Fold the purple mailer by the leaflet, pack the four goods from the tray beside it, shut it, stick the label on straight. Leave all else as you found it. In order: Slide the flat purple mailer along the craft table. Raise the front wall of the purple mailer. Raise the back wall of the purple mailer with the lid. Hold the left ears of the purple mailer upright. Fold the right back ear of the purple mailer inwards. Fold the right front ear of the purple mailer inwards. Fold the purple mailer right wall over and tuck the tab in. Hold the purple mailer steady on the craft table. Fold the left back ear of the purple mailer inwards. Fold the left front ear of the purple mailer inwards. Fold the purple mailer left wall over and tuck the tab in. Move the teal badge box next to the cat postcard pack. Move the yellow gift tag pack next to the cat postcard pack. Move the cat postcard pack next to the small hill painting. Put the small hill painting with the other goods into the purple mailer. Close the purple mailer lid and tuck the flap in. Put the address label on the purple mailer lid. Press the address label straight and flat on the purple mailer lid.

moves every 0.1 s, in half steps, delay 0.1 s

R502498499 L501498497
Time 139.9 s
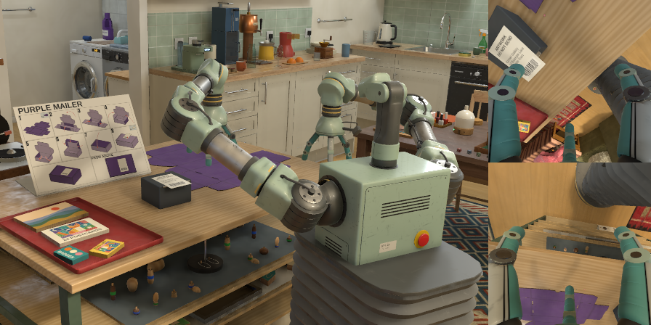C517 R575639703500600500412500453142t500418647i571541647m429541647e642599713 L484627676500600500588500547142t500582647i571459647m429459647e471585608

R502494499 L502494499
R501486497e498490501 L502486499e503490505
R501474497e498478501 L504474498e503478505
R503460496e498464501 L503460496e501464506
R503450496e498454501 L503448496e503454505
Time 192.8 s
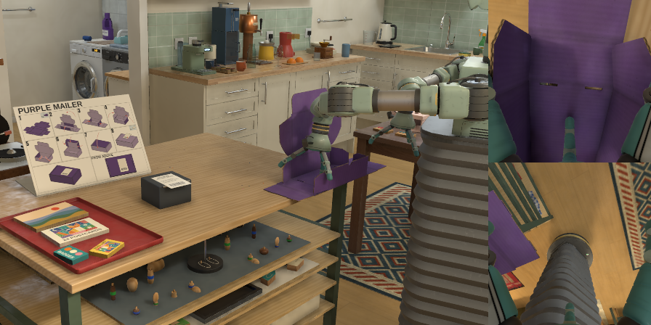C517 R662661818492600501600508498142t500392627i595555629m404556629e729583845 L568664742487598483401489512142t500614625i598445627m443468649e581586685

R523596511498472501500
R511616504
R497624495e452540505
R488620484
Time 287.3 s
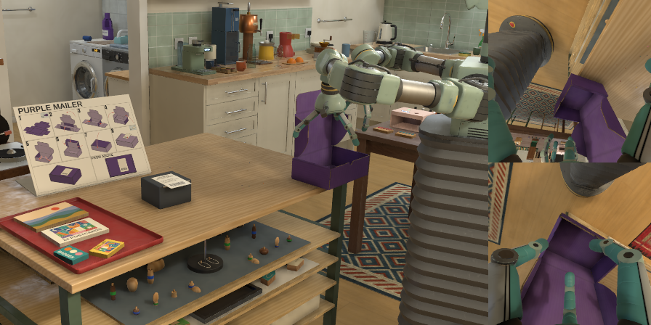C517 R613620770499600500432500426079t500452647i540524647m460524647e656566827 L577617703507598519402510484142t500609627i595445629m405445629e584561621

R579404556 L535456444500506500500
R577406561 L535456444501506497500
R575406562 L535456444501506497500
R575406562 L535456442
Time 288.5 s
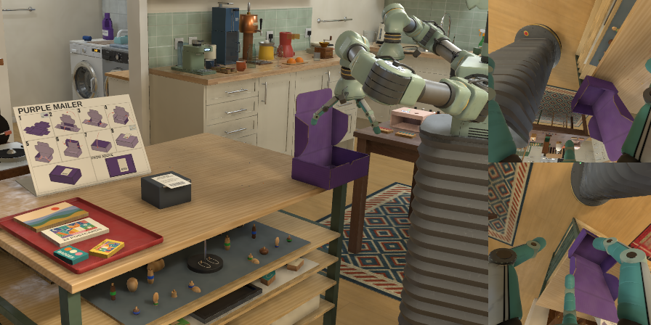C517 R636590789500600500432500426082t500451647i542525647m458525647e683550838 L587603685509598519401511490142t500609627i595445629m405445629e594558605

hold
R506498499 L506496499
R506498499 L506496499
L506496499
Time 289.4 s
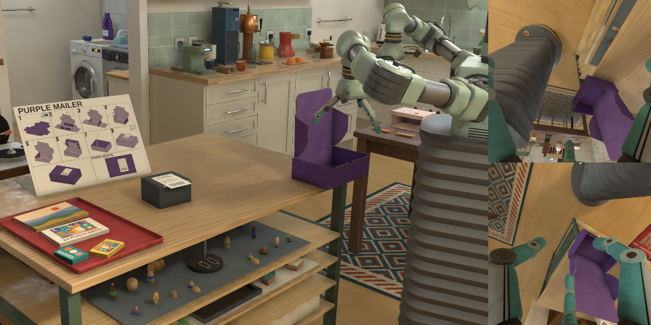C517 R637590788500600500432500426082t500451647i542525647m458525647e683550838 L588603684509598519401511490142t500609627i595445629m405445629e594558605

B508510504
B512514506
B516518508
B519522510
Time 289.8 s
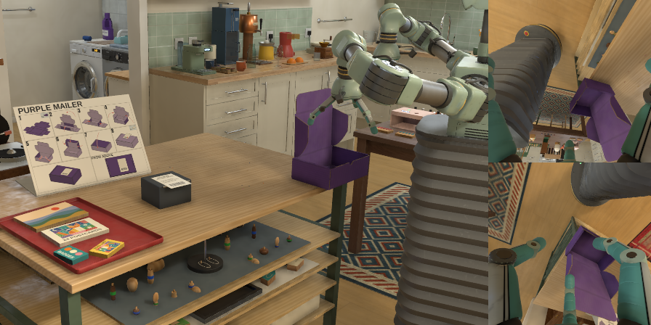C517 R631590785500600500433500426082t500451647i542525647m458525647e677550835 L583603681508598519401510489142t500609627i595445629m405445629e590558602

B522526512
B525529514
B528533515
B531536516
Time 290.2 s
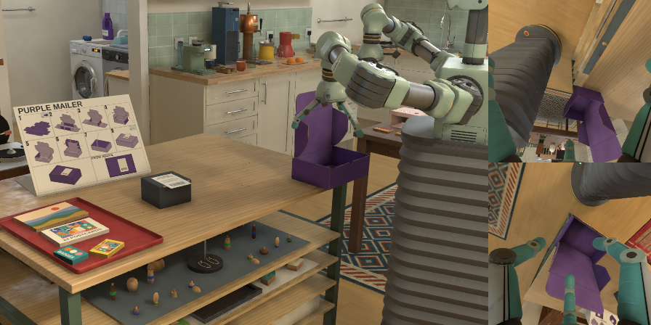C517 R613590776500600500436500423082t500451647i542525647m458525647e659550828 L570603670507598519402510485142t500609627i595445629m405445629e581558592

L500498496 B534540517
B536543519
B538545520
R502496495 B540548522
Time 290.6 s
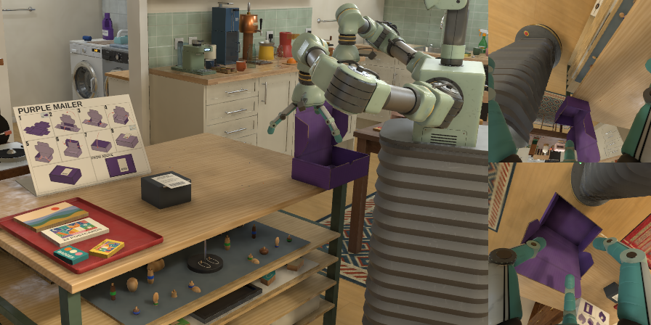C517 R589590761500600500440500420082t500451647i542525647m458525647e633550816 L551603652506598520403510480142t500609627i595445629m405445629e567558576

B542550523
B544552523
B545554524
B546556525
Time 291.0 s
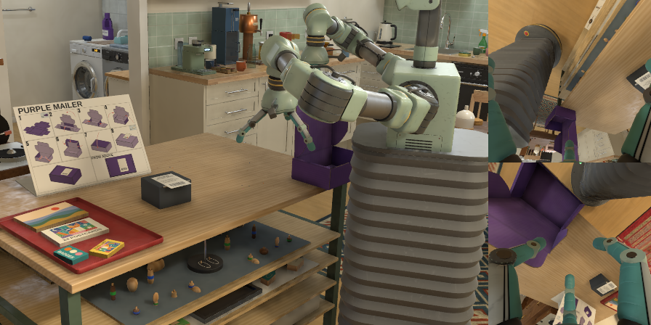C517 R560590741500600500446500416082t500451647i542525647m458525647e600550799 L529603630505598520404510473142t500609627i595445629m405445629e551558555

B547556525
B548557525
B549558525
B549558526
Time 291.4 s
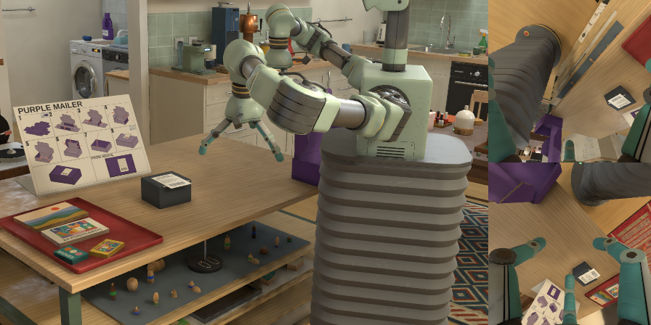C517 R529590715500600500453500412082t500451647i542525647m458525647e565550777 L507603602504598521406511466142t500609627i595445629m405445629e534558530

B548557526
B547557526
B547557525
B547556524
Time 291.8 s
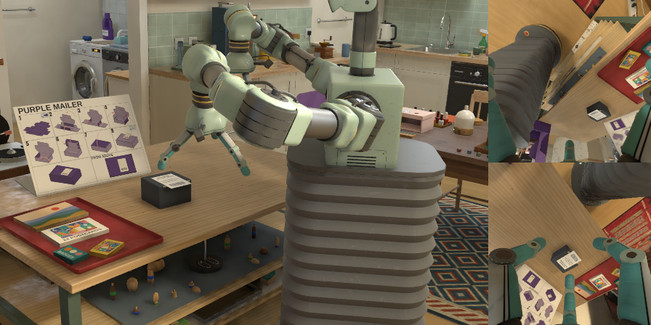C517 R496590684500600500460500408082t500451647i542525647m458525647e523550746 L484603569502598521410511458142t500609627i595445629m405445629e516558496

B546554524
B544552524
B542551523
B541549521
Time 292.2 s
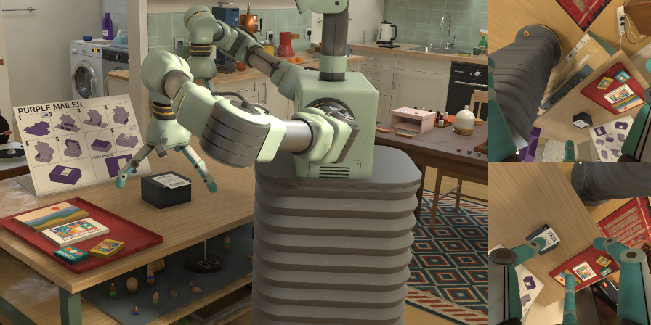C517 R471590656500600500467500406082t500451647i542525647m458525647e494550720 L467603541500598521413511452142t500609627i595445629m405445629e504558470

B539546520
B536543519
B534540518
B532537517
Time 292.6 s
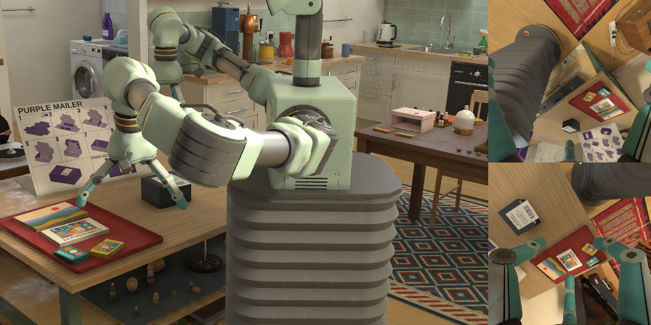C517 R454590634500600500472500404082t500451647i542525647m458525647e476550702 L456603519499598521416511448142t500609627i595445629m405445629e498558453

B529534515
B525530514
B522527512
B520523510
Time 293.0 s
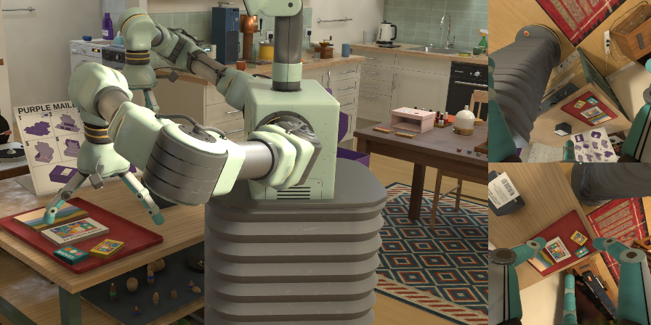C517 R440590615500600500476500403082t500451647i542525647m458525647e459550683 L447603500498598521418511444142t500609627i595445629m405445629e492558436

B517519508
B513515507
B509511505
B506506503
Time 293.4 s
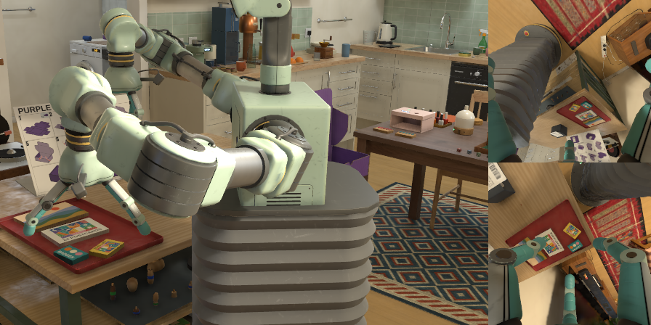C517 R433590604500600500479500402082t500451647i542525647m458525647e448550670 L443603489498598521419511442142t500609627i595445629m405445629e489558424

hold
hold
hold
hold
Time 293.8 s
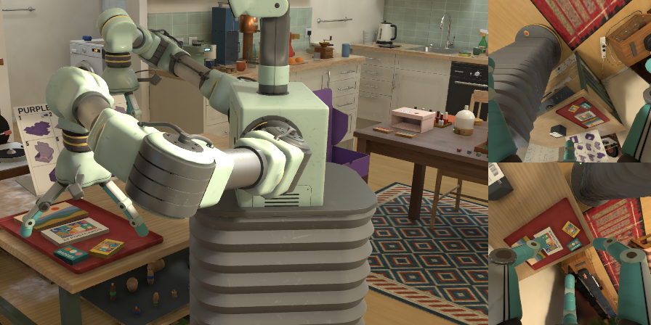C517 R433590604500600500479500402082t500451647i542525647m458525647e447550670 L443603489498598521419510442142t500609627i595445629m405445629e488558424

hold
hold
R477534484500490500500t500492500i508504500m492504500
R456570472500480500500t500490500i509505500m491505500
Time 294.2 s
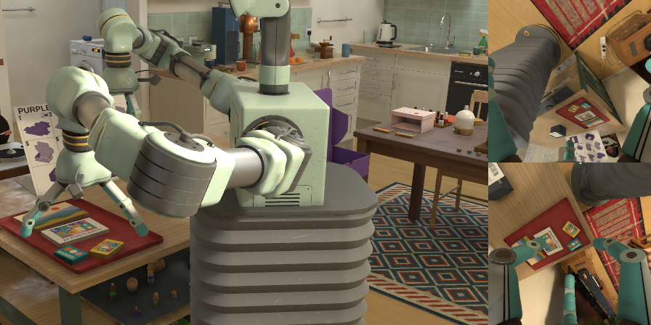C517 R432591603500600500480500402086t500449647i544526647m456525647e447551669 L443603489498598521420511442142t500609627i595445629m405445629e488558424

R437600461500474500500
R431608457500472500500t500497500
R429610456500470500500
R431610457499470503500
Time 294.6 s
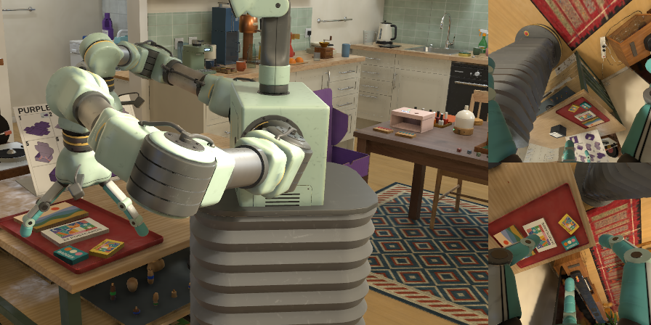C517 R420608596501600500496501400102t500441647i551529647m449529647e439560663 L442603489498598521420511442142t500609627i595445629m405445629e488558424

R431610457499470503500
R431608457499470503500
R431610457498470501500
R435612460498470501500
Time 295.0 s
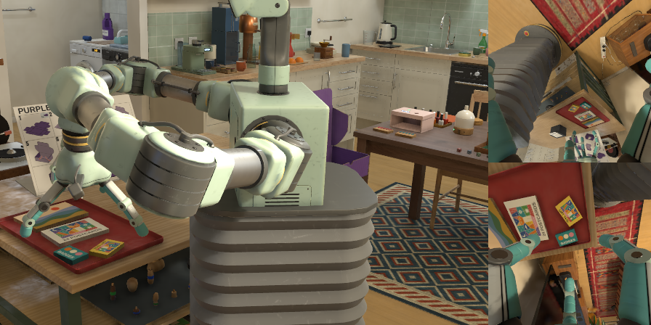C517 R410625590501600500511500401102t500441647i551529647m449529647e434568657 L443603489498598521420511442142t500609627i595445629m405445629e488558424

R438616463499470503500
R448620469499470503500
R466628479501472502500
R482626489501472502500
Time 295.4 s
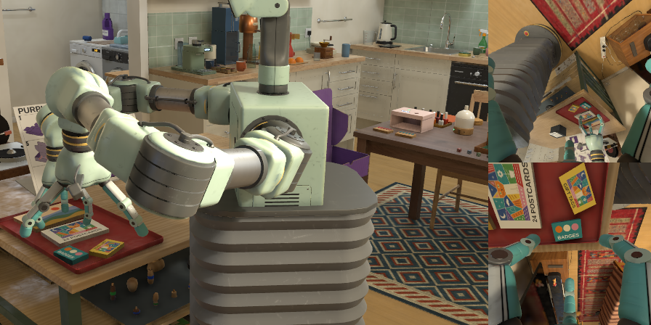C517 R400645583501600500528500404102t500441647i551529647m449529647e429578648 L443603489498598521420511442142t500609627i595445629m405445629e488558424

R494590496
R500546500499490503500
hold
R504502503
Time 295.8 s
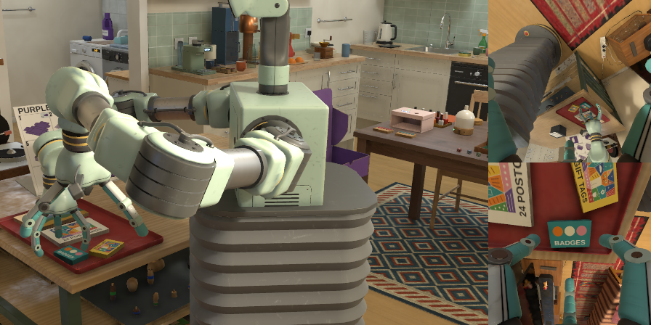C517 R398659582500600501538501407102t500441647i551529647m449529647e428588644 L443603489498598521420511442142t500609627i595445629m405445629e488558424

hold
hold
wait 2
R499498503
hold
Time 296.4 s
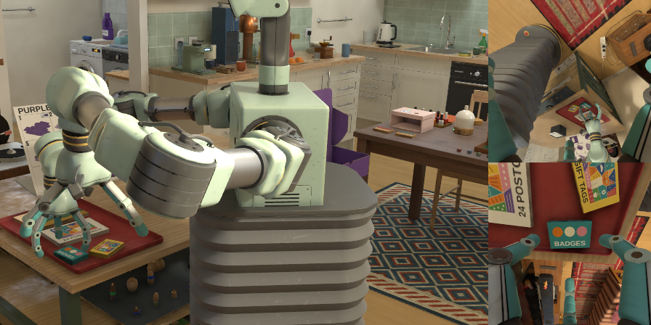C517 R398660582500600500538500408102t500441647i551529647m449529647e429588645 L443603489498598521420511442142t500609627i595445629m405445629e488558424

hold
hold
R502514499500496500500
R501530497500494500500
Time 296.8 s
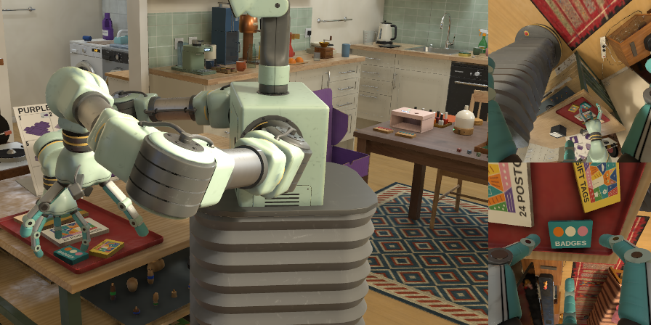C517 R398660582500600500538500408102t500441647i551529647m449529647e429588645 L443603489498598521420511442142t500609627i595445629m405445629e488558424

R501538497500494500500
R502532499
R502526499
R503522501
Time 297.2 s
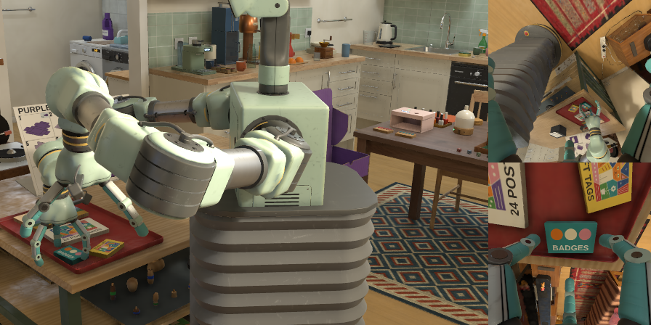C517 R397666582500600500541500409102t500441647i551529647m449529647e429592643 L443603489498598521420511442142t500609627i595445629m405445629e488558424

hold
hold
hold
Rt500506500i497498500m504498500
Rt500514500i490494500m510494500
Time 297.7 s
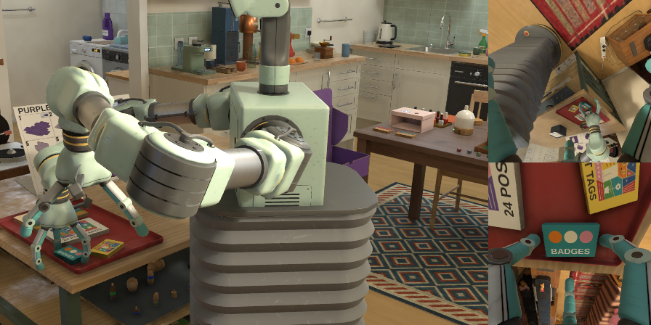C517 R397668582500600500541500409102t500441647i551530647m449529647e429593643 L443603489498598521420511442142t500609627i595445629m405445629e488558424

Ri490494500m510494500
R501500502t500507500i490494500m510494500
Rt500491500i501500500m504498500
Rt500500499i499499500m501500500
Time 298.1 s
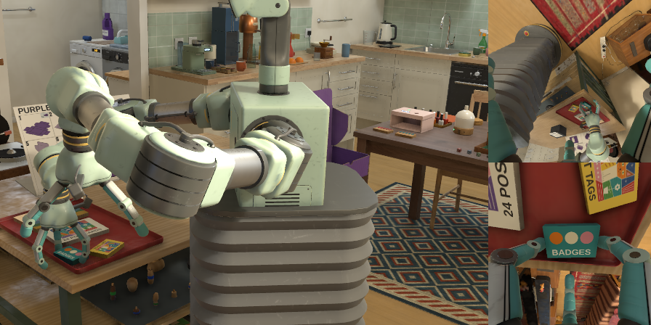C517 R398668581500600500541500409083t500452647i546527647m459524647e429593643 L443603489498598521420511442142t500609627i595445629m405445629e488558424

Rt500508499i493495500m506497499
Rt500515498i485491498m513493497
Rt500515498i480488497m516491496
Rt500512498m511493497
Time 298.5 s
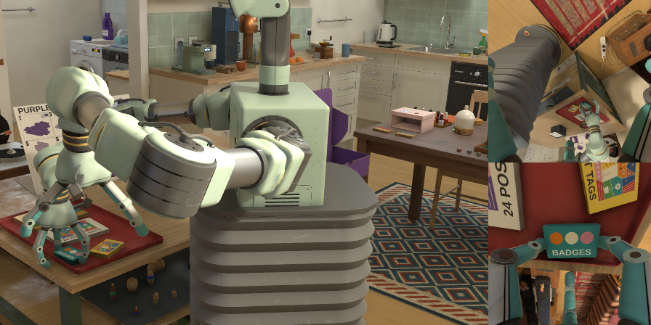C517 R397668581500600500541500409073t500454646i544528646m469518645e429594643 L443603489498598521420511442142t500609627i595445629m405445629e488558424

Rt500516497i480484497m509494498
Ri483483497m504497499
Rt500514498i487484498m500500501
Rt500510499i492485499m495503502
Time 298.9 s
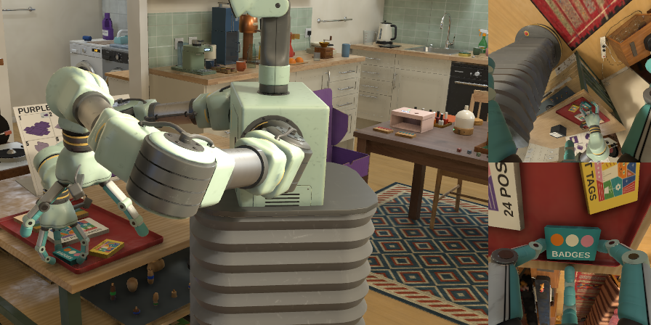C517 R398668582500600500541500409064t500455646i540529646m479512643e429593643 L443603489498598521420511442142t500609627i595445629m405445629e488558424

Rt500508500i495487500m492505503
Rt500506499i497489500m492505502
R502494504t500506499i497490500m493504501
R503470507t500509499i494488500m498501500
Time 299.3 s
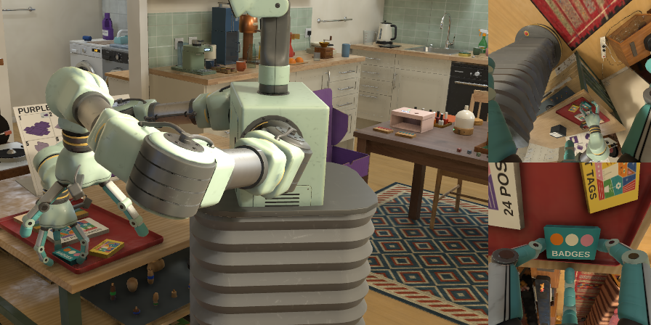C517 R397668581500600500541500409071t500454647i542528646m471517645e429593643 L443603489498598521420511442142t500609627i595445629m405445629e488558424

R502444519t500513498i489485498m505497499
R501442544500504500500t500517497i482482496m511494497
R500460571500508500500i481482496m510494497
R501482592500510500500t500515497i483482496m506497498
